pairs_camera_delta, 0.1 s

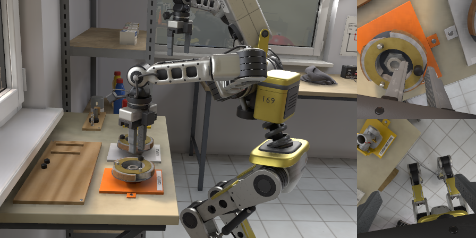R 1 -270 1544, -7 95 31, 54 -22 81, 110. L -118 79 1100, -8 95 31, 56 -22 80, 27. Base. Camera 502, 7 -95 -31

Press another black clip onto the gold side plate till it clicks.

R: position x=-1 y=+0 z=+0 | L: position x=-45 y=-14 z=+2 rotation rx=+1.0 ry=-6.6 rz=-1.1 grip=+5 | base forward=+0 left=+0 turn_left=+0.0
